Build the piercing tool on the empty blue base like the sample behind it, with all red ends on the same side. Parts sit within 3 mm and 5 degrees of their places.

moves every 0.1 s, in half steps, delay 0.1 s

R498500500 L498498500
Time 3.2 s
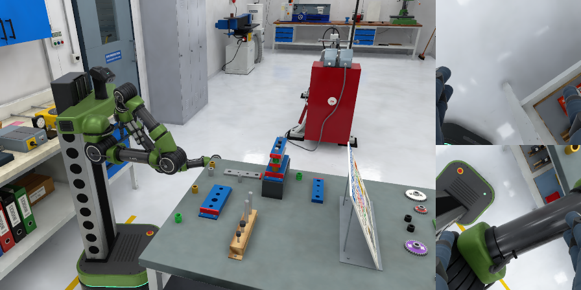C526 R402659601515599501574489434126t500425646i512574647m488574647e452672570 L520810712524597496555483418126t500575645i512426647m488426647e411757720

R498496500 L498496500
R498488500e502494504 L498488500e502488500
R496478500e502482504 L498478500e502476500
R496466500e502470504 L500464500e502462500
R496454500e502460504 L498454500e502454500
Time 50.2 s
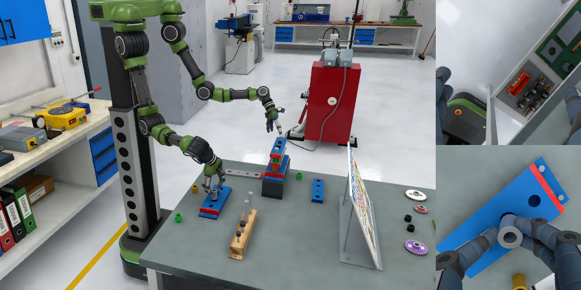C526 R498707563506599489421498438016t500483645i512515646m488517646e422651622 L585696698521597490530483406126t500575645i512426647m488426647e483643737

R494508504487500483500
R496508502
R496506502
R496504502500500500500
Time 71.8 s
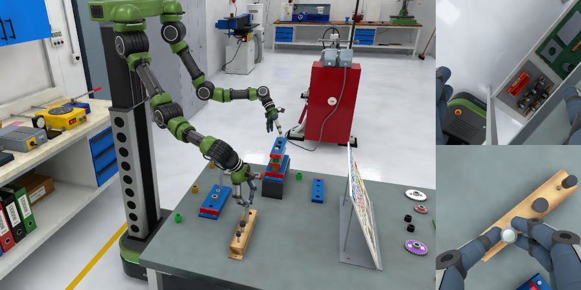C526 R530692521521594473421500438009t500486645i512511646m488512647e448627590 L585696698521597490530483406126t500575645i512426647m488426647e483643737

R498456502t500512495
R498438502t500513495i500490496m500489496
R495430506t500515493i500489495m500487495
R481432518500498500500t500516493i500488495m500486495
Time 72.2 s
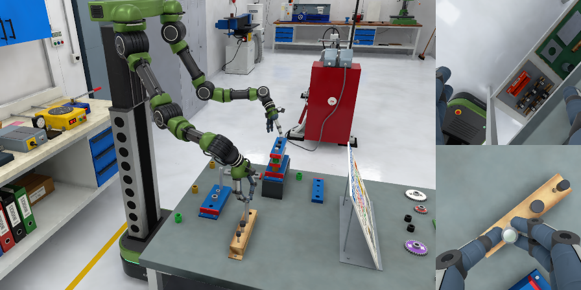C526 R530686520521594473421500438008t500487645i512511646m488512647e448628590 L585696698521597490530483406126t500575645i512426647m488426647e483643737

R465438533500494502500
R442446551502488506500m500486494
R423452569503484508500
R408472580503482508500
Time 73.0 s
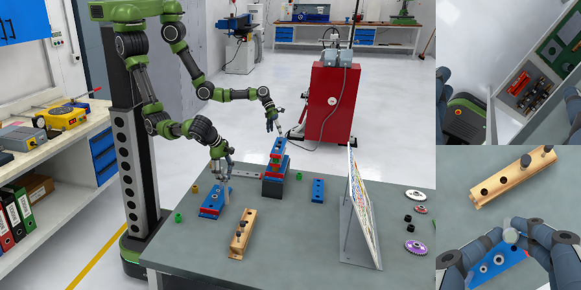C526 R508675540520595476431497428007t500487645i512511646m488511647e433642605 L585696698521597490530483406126t500575645i512426647m488426647e483643737

R429532562
R448530547500496502500
R462528531
R479520518
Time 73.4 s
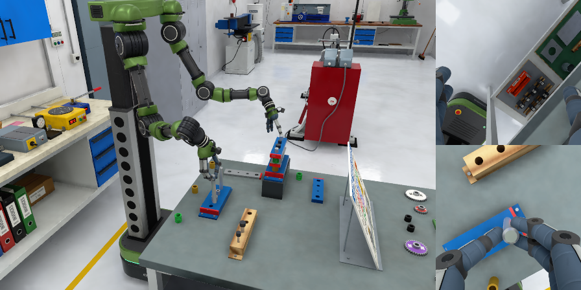C526 R496681550520595476433496426007t500487645i512511646m488511647e423649616 L585696698521597490530483406126t500575645i512426647m488426647e483643737

hold
hold
hold
hold
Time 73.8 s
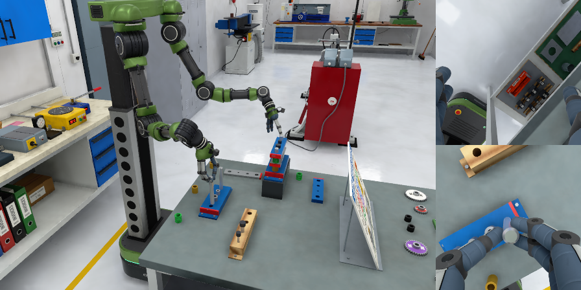C526 R495683552520595476433496426007t500487645i512511646m488511647e421650619 L585696698521597490530483406126t500575645i512426647m488426647e483643737

R494504502500500504500
R494510502501500508500
R494514502
R496514502
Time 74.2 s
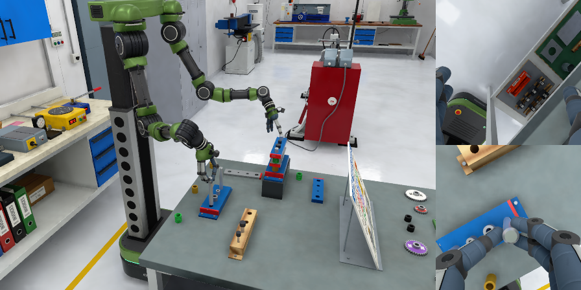C526 R494685552517596477433494426007t500487645i512511646m488511647e421650619 L585696698521597490530483406126t500575645i512426647m488426647e483643737

R498516502
R498520502i500487494
R498522502
R498520502
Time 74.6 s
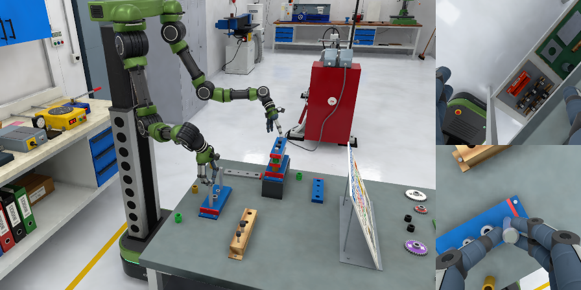C526 R494688552517596477433494426007t500487645i512511646m488511647e421650619 L585696698521597490530483406126t500575645i512426647m488426647e483643737

R498516502
R498512502
R498506502
hold
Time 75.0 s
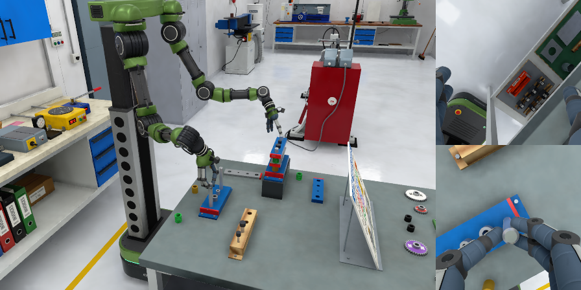C526 R494692552517596477433494426007t500487645i512511646m488511647e421650619 L585696698521597490530483406126t500575645i512426647m488426647e483643737

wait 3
R498498502
hold
R498500502
hold
hold
Rt500507497i500493497m500493497
R498500500t500500501i500500501m500500501
Rt500498500i500502500m500502500
Rt500497500i500503500m500503500
Rt500497499i500503499m500504499
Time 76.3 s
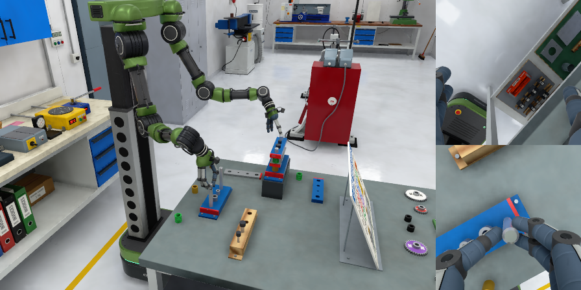C526 R494692552517596477433494426011t500485645i512513647m488513647e421650619 L585696698521597490530483406126t500575645i512426647m488426647e483643737

Rt500497500i500503500
Rt500498500
Rt500499500
Ri500502500m500502500
Rt500499500i500502500
hold
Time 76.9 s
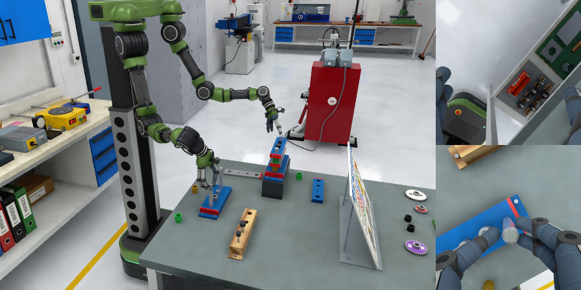C526 R494692552517596477433494426018t500482645i512517646m488517646e421650619 L585696698521597490530483406126t500575645i512426647m488426647e483643737

Rt500499501
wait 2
R498474502t500498500i500503500m500502500
R496452504
R491434517498502498500t500498500i500502500m500502500
R481436534498504494500t500496500i500504500m500504500
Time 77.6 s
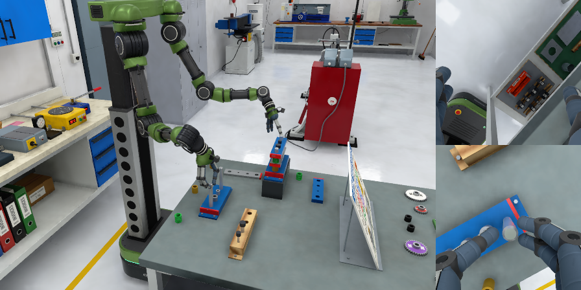C526 R494689552517596477433494426022t500480646i512519647m488519646e421650619 L585696698521597490530483406126t500575645i512426647m488426647e483643737

R465454565495506490500t500490500i500510500m500510500
R451478590491510485500
R443512607488514481500t500493500
R441542607486514477500
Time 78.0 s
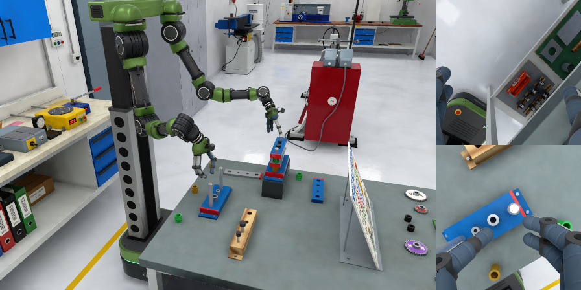C526 R489681560521594473431495428038t500472646i512527647m488526647e415653628 L585696698521597490530483406126t500575645i512426647m488426647e483643737

R446570597486514479500
R451588586488512481500m500501500
R454596578491510487500
R460588570493508491500
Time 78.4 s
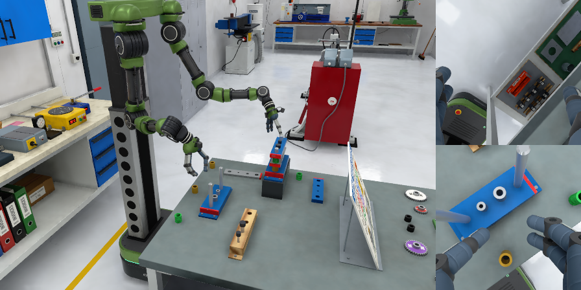C526 R481690577529589464425498434043t500469646i512530647m488529647e396653651 L585696698521597490530483406126t500575645i512426647m488426647e483643737

R472558547496506494500
R484528525
hold
hold
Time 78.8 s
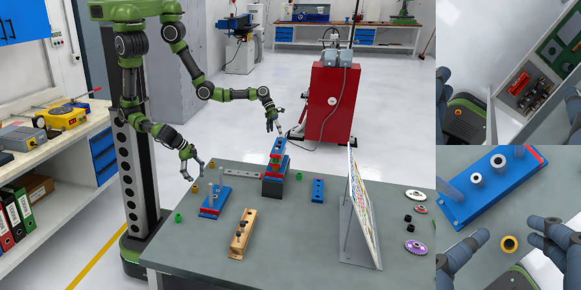C526 R475702586531586460422500438044t500469646i512530647m488530647e386649661 L585696698521597490530483406126t500575645i512426647m488426647e483643737

hold
hold
hold
R496510504502494504500
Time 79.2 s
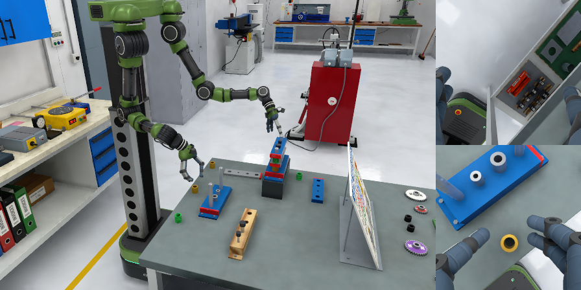C526 R475702587532586460422500438044t500469646i512530647m488530647e386649661 L585696698521597490530483406126t500575645i512426647m488426647e483643737

R493522509507486507500
R491536513511478509500
R489548515513476511500t500504500i500496500m500496500
R491560513511480509500t500505500i500495500m500495500
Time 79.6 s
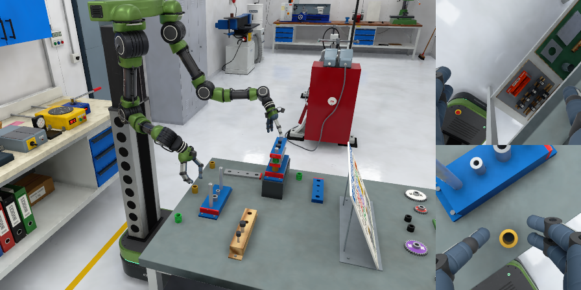C526 R474706588531589466427499431044t500469646i512530647m488530647e387650660 L585696698521597490530483406126t500575645i512426647m488426647e483643737

R493566509506486505500i500495500
R494562504t500504499i500497499
R498552502t500501500i500499500
R498532502i500499500m500499500
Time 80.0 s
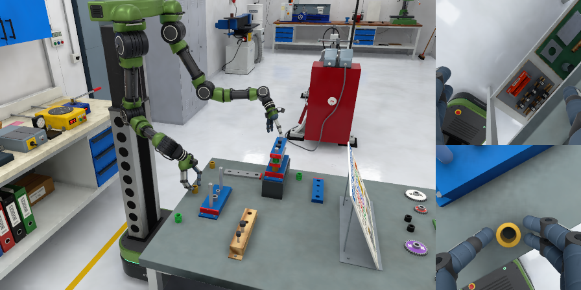C526 R474717590531591472433500426033t500475645i512525646m488525646e391651658 L585696698521597490530483406126t500575645i512426647m488426647e483643737

R498516500
R498504500
hold
hold
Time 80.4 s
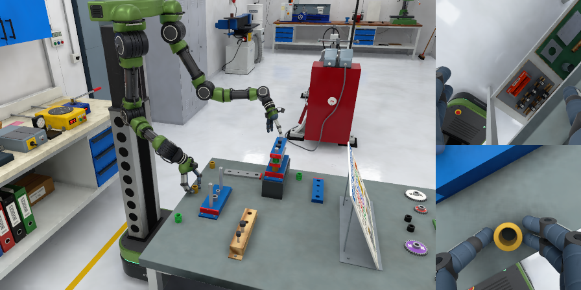C526 R474721590531591472433500426033t500474646i512524646m488524646e391651657 L585696698521597490530483406126t500575645i512426647m488426647e483643737

Rt500504500i500496500m500496500
Rt500505500i500495500m500495500
Rt500505500
Rt500505500i500495500m500495500
Rt500501500i500495500m500500501
Rm500501500
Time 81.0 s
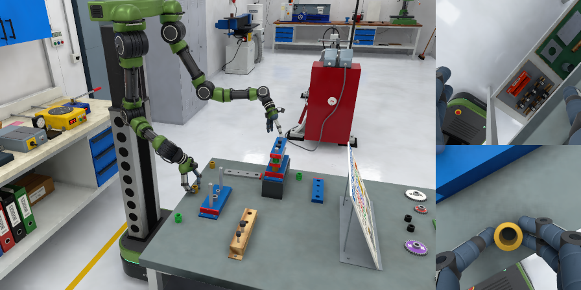C526 R474721590531591472433500426024t500479646i512519646m488521647e391651657 L585696698521597490530483406126t500575645i512426647m488426647e483643737

Rt500499499i500495500m500500499
Rt500505498i500498499m500495498
Rt500512497i500495498m500491498
Rt500513496i500494497m500491498
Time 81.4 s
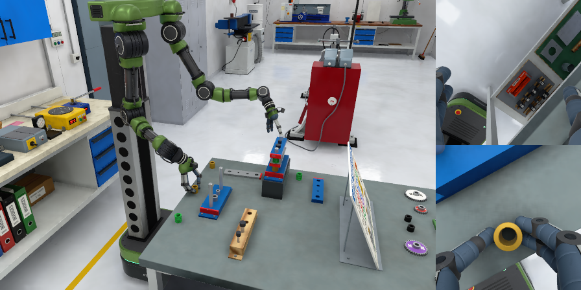C526 R474721590531591472433500426023t500478645i512516647m488521646e391651657 L585696698521597490530483406126t500575645i512426647m488426647e483643737

R498496500m500491498
R498480500i500493497m500490497
R498464500m500489497
R501448494
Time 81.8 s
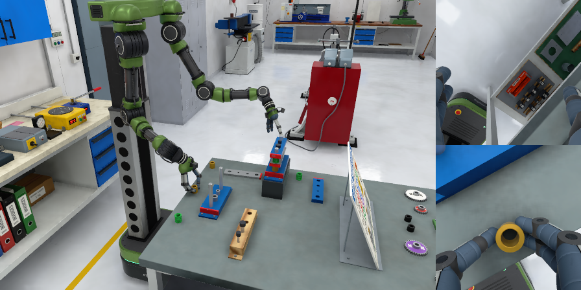C526 R474720590531591472433500426020t500481645i512516646m488521647e391651657 L585696698521597490530483406126t500575645i512426647m488426647e483643737

R505438486502502502500
R512426475502506502500t500511496i500492497m500488496
R517414464502512502500t500513496i500491497m500487496
R522402456502516502500t500514495i500490497m500486495
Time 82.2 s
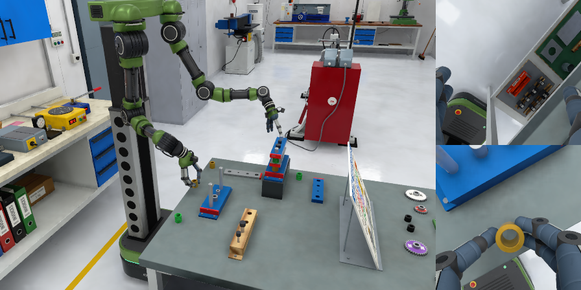C526 R475710588530591473432500426020t500481645i512516646m488520647e392651657 L585696698521597490530483406126t500575645i512426647m488426647e483643737

R524394454502522502500
R526392448500526502500
R529396441498530502500
R538410429498530502500
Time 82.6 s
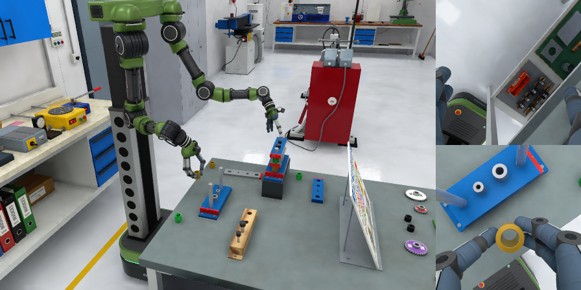C526 R479693580525592470424500435019t500482645i512516646m488520647e396653651 L585696698521597490530483406126t500575645i512426647m488426647e483643737

R545428418498526500500
R549452410498522500500
R548472408498516500500
R543488418498512500500
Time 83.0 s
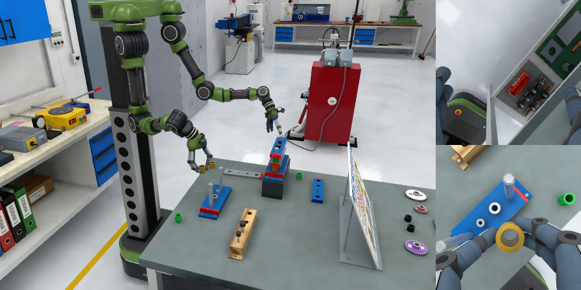C526 R486680566519592466415498448019t500482645i512516646m488520647e406654639 L585696698521597490530483406126t500575645i512426647m488426647e483643737

R534500433
R524510452498504500500
R515516467
R509512483
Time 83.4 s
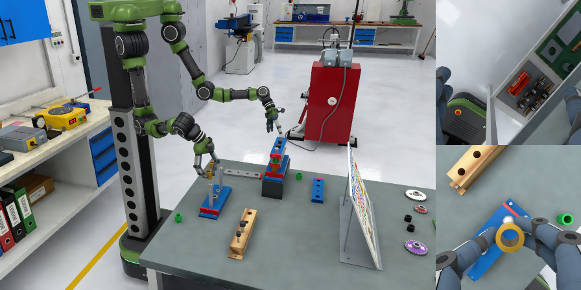C526 R493680553517592465412498453019t500482645i512516646m488520647e415653629 L585696698521597490530483406126t500575645i512426647m488426647e483643737

R503506494
hold
hold
hold
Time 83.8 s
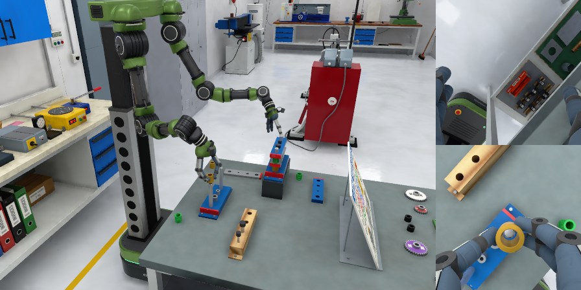C526 R494682551517592464412497453019t500482645i512516646m488520647e416652627 L585696698521597490530483406126t500575645i512426647m488426647e483643737

R500502502504500504500
R500506502509500507500
R500510500
R498514500
R498516502502500502500
